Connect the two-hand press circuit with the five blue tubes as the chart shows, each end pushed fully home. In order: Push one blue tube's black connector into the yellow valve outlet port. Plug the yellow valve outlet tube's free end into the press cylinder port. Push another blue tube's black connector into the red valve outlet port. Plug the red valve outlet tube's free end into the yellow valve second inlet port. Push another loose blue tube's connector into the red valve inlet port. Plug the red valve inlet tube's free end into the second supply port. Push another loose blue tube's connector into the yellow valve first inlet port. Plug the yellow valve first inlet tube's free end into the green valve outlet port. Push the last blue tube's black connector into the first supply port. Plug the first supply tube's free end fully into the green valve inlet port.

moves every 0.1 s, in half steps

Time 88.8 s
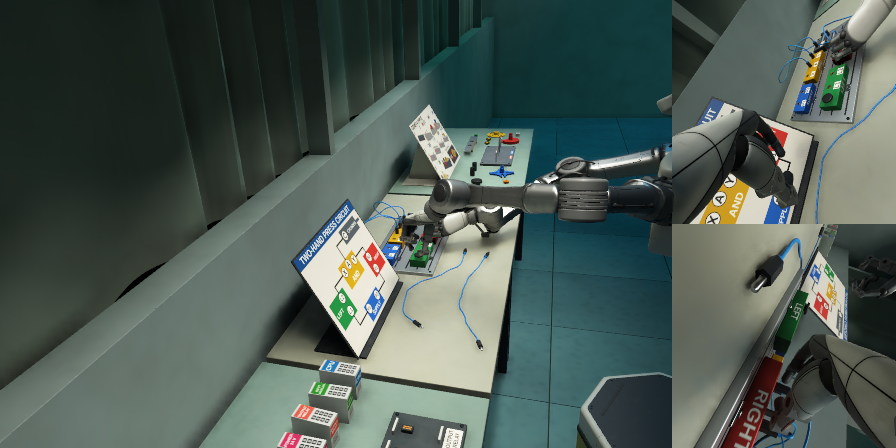C524 R564715711425531559437497422014t516528622i518569624m507548571r489545566e697679730 L544690621478597486555500416012t516469622i518429624m507453580r489457571e633628548

R510492495t500501500i499504500m500499508r500499505
R513488492t500502500i500498500m500500506r500498504
R518482489i500498500m500500504r500499503 L507498504
R526474479i500501500e501468515 L517498518503498497500
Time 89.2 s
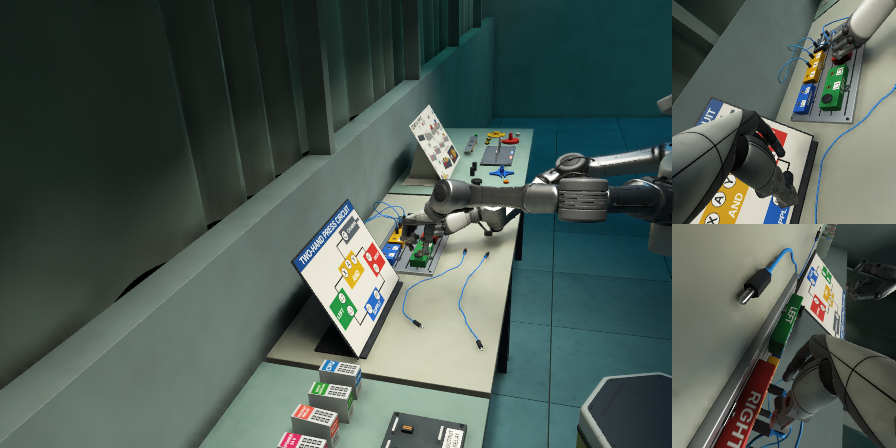C524 R567712708425531559437497422012t516530622i518570624m507547579r489544571e698677732 L544691622478597486555500416012t516469622i518429624m507453580r489457571e633628548

R536464474i500501500r500500501e503456522 L532498538504494493500
R546456475496502499500e506444527 L548500565507492492500
R558450486494506494500e510432533 L562502586508490490500
R570454511488514485500e516420539 L569504595508490490500
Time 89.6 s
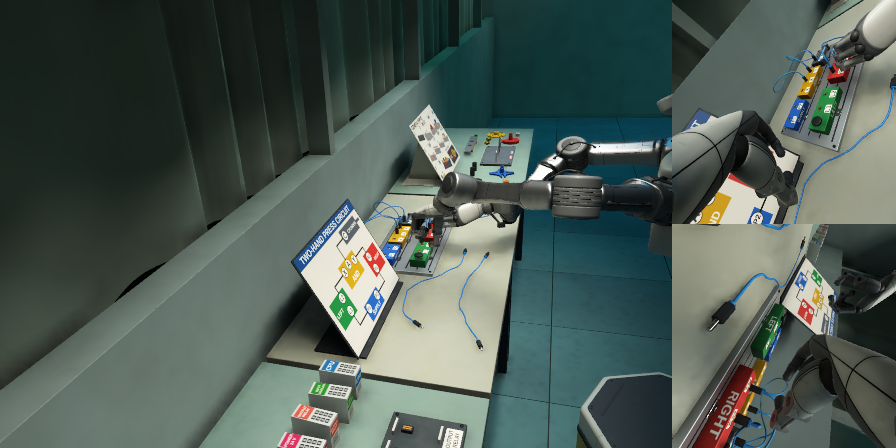C524 R578703704428535560435496424013t516530622i518571624m507547580r489544571e700664740 L555691637486599490560501420012t516469622i518429624m507453580r489457571e630627551

R581462536484522480500 L572508600508492490500
R588470557480526478500 L572510598507492492500
R595476570478526478500e552430560 L572512598509492492500
R597476575477524480500 L572512600509494492500
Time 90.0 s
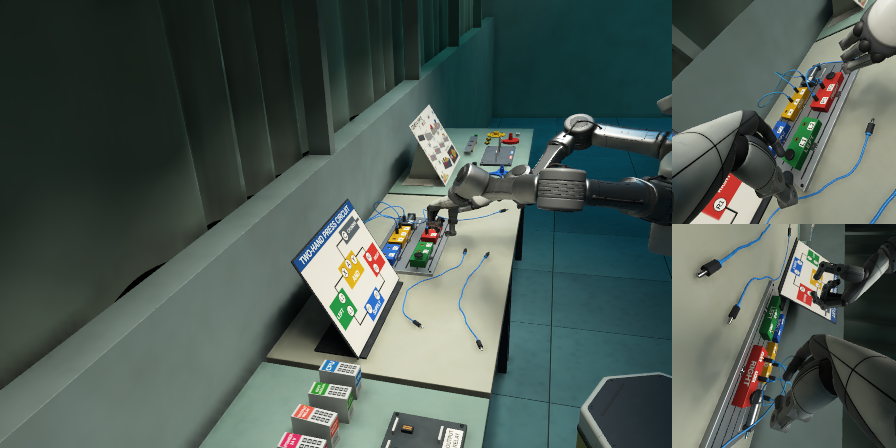C524 R598698717446555564422496437013t516530622i518571624m507547580r489544571e709647752 L571694660493600495565501424012t516469622i518429624m507453580r489457571e625626560

R597480575479522482500 L572514598507494492500
R597482575480522483500e569456557 L572514598507494492500e468496571
R599482576480520485500e577456553 L572514598508494494500e468498578
R600482574481520487500e583462553 L571514598508494494500e470502583
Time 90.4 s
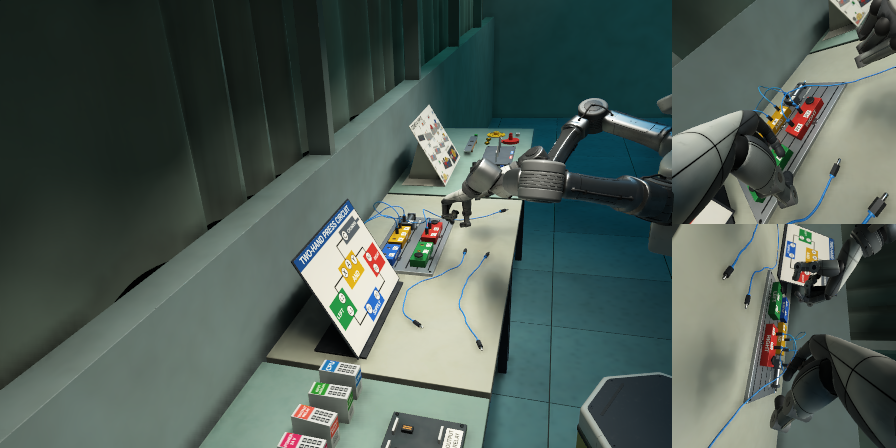C524 R620695734462569561413497450013t516530622i518571624m507547580r489544571e726637766 L586698682498600500569501428012t516469622i518429624m507453580r489457571e618625575

R599484576481520487500e587468548 L572516598506494494500
R598486577481518487500e595470545 L572514598506494494500
R598486577480518489500e599472539 L571516596508494494500
R599486576480518491500e604476535 L571518596508494494500
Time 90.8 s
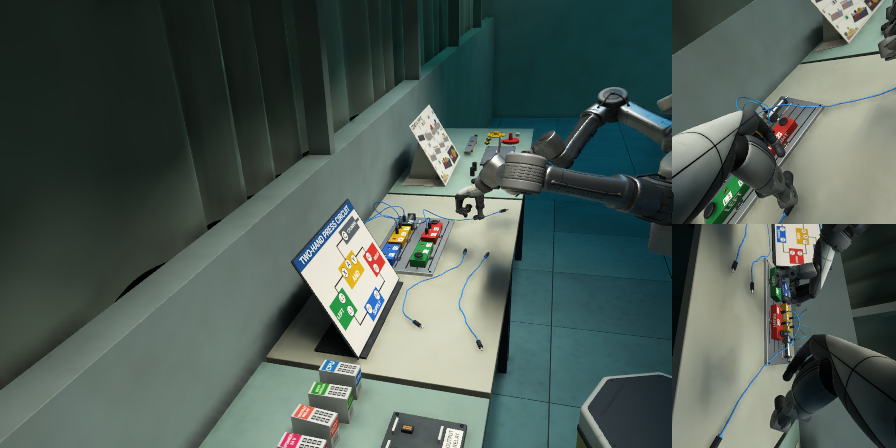C524 R639693748474579556408498461013t516530622i518571624m507547580r489544571e747631777 L600701701502600504572501431012t516469622i518429624m507453580r489457571e613627594

R601486576480518491500e607476527 L572518598508492494500
R600490578480518491500e609478520 L571518598508492494500
R600490580480520491500e609482514 L571518598508494494500
R598488577479520493500e610482505 L571520596508494494500
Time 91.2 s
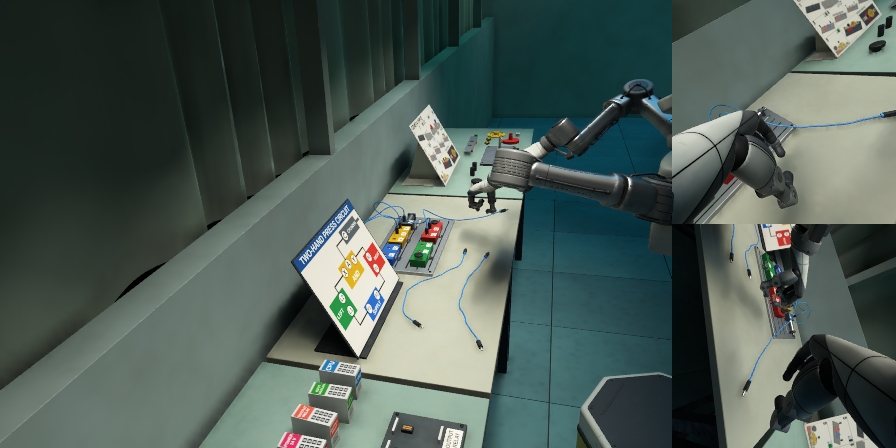C524 R664691766487589545403498475013t516530622i518571624m507547580r489544571e772626782 L617706726507599510576501435012t516469622i518429624m507453580r489457571e611631617

R598488577477520494500e610482499 L571520596508494494500
R600490578477520494500e606486491 L571520596508494494500
R600492578477520494500e602488486 L569520595510492495500
R598494577474522496500 L570522593513492494500
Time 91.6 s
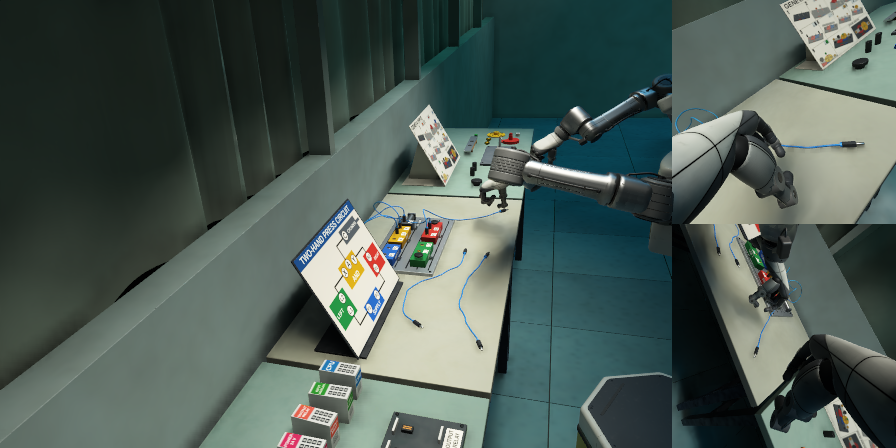C524 R686690783496596529400498490013t516530622i518571624m507547580r489544571e797623780 L633711748511598517580501440012t516469622i518429624m507453580r489457571e616637640

R597494577472524497500 L565522589513492494500
R595496574470526496500 L557524580511490493500e536544582
R589496568469526498500 L549520567510490495500e536536569
R569498553475522500500 L535514546509494497500e526530547
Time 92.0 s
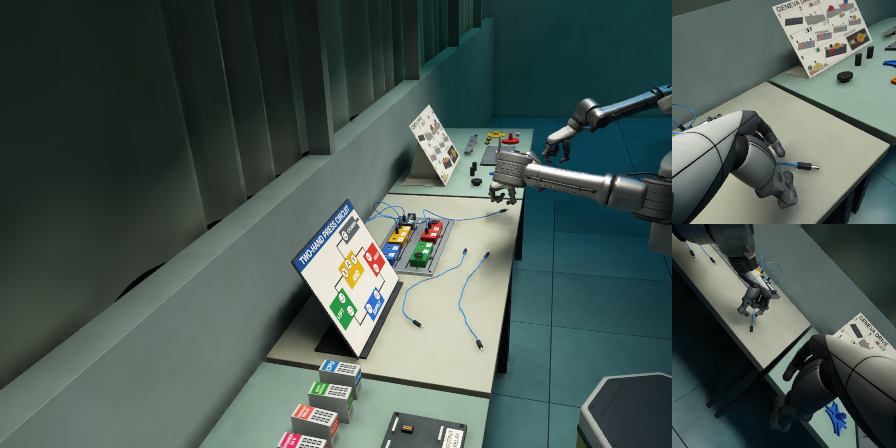C524 R707690798499600506400499509013t516530622i518571624m507547580r489544571e815624775 L646716766514596524584501445012t516469622i518429624m507453580r489457571e623646658

R547500535481516500500 L520510523508496496500e513522523
R520498515490510499500 L506502508
R504498501
hold
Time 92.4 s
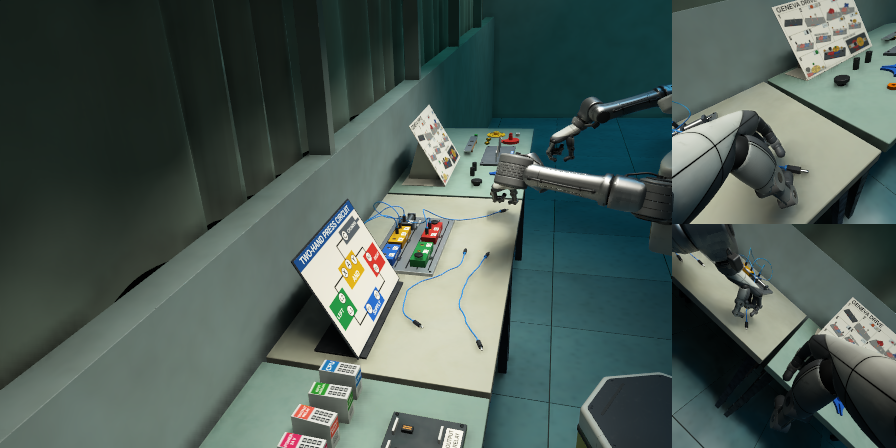C524 R711690801500600500401500515013t516530622i518571624m507547580r489544571e819624774 L647717768515595527584502446012t516469622i518429624m507453580r489457571e625648661

hold
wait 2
R497496495 L499498496
R496496492
hold
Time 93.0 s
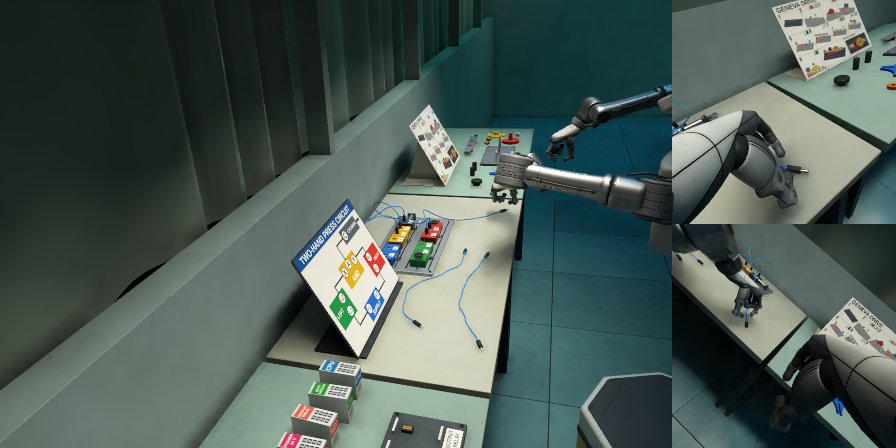C524 R710690801500600500401500515013t516530622i518571624m507547580r489544571e819624774 L647717768515595527584502446012t516469622i518429624m507453580r489457571e625648661

hold
R501498498
hold
L499502497502508501500
L496506501502520501500
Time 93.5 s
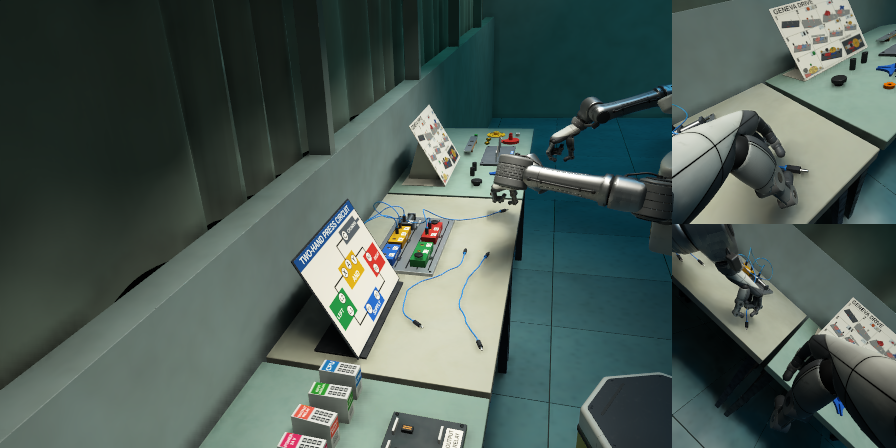C524 R710690801500600500401500515013t516530622i518571624m507547580r489544571e819624774 L647718768516595526582502442012t516469622i518429624m507453580r489457571e624648660

L492512504500534500500
L492516506500544500500
L494518506500550500500e492502487
L493518508500552500500e497496495
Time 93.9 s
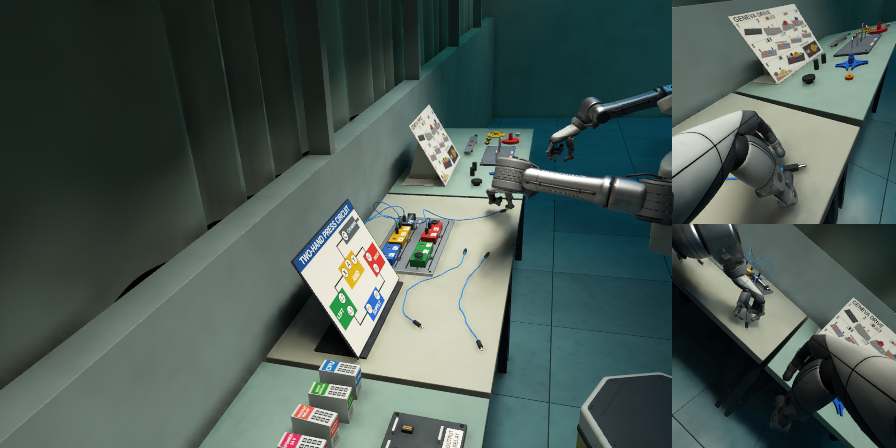C524 R710690801500600500401500515013t516530622i518571624m507547580r489544571e819624774 L646722770524595519558502418012t516469622i518429624m507453580r489457571e622650657

L494518506501546498500e502494501
L494520504503536499500
L495518503503522499500
L498514499
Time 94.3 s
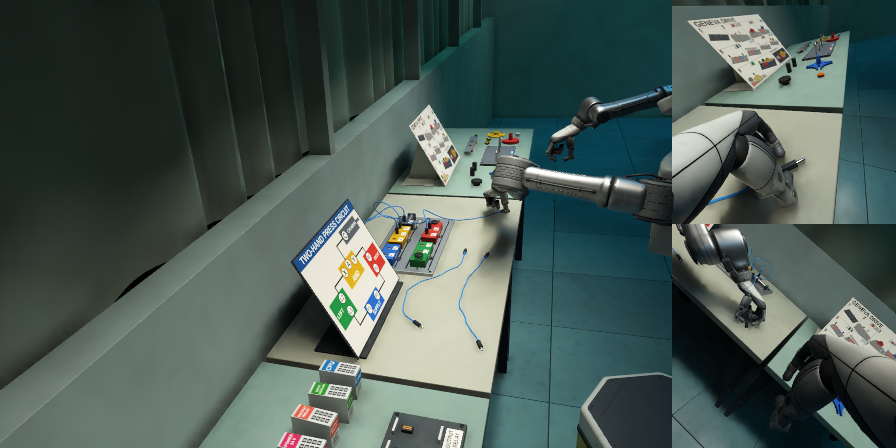C524 R710690801500600500401500515013t516530622i518571624m507547580r489544571e819625774 L645726771528595513538502407012t516469622i518429624m507453580r489457571e623649658

L501512496
L501510496i500501500
Lt501496500i501504500
Li501505500
